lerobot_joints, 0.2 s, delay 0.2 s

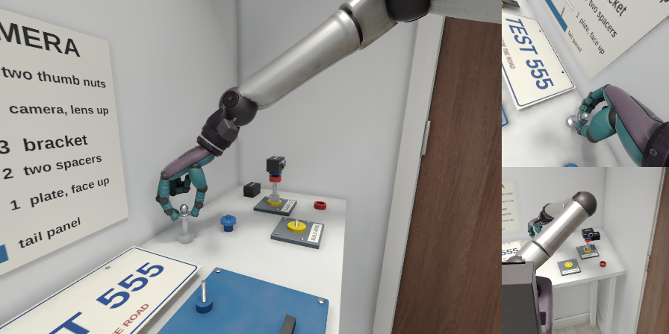R joints 48 68 54 91 -39 22 -36, 606 -11 66, 0 0 -100, 71 70 0, 23, tips 15 26 124, 24 64 125, 6 65 125, -10 40 63, -21 39 57. Torso joints 772. Base. Camera 241 272 259, 56 -80 -22, -82 -58 1
{"j1.pos": 47.8, "j2.pos": 68.1, "j3.pos": 54.1, "j4.pos": 91.5, "j5.pos": -39.3, "j6.pos": 22.5, "j7.pos": -36.4, "grip.pos": 24, "thumb_x.pos": 14.8, "thumb_y.pos": 26.4, "thumb_z.pos": 123.8, "index_x.pos": 23.6, "index_y.pos": 64.2, "index_z.pos": 125.4, "middle_x.pos": 6.4, "middle_y.pos": 64.6, "middle_z.pos": 125.2, "ring_x.pos": -9.7, "ring_y.pos": 39.9, "ring_z.pos": 62.7, "little_x.pos": -20.8, "little_y.pos": 39.0, "little_z.pos": 56.8, "t1.pos": 772.1, "forward.pos": 0.0, "left.pos": 0.0, "turn_left.pos": 0.0}

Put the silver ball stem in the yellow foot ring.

{"j1.pos": 50.7, "j2.pos": 68.7, "j3.pos": 59.0, "j4.pos": 90.6, "j5.pos": -38.5, "j6.pos": 28.8, "j7.pos": -41.9, "grip.pos": 8, "thumb_x.pos": 15.9, "thumb_y.pos": 39.4, "thumb_z.pos": 120.3, "index_x.pos": 22.5, "index_y.pos": 56.3, "index_z.pos": 123.6, "middle_x.pos": 6.3, "middle_y.pos": 57.7, "middle_z.pos": 122.2, "ring_x.pos": -9.5, "ring_y.pos": 39.8, "ring_z.pos": 57.8, "little_x.pos": -20.5, "little_y.pos": 39.0, "little_z.pos": 53.0, "t1.pos": 772.1, "forward.pos": 0.0, "left.pos": 0.0, "turn_left.pos": 0.0}
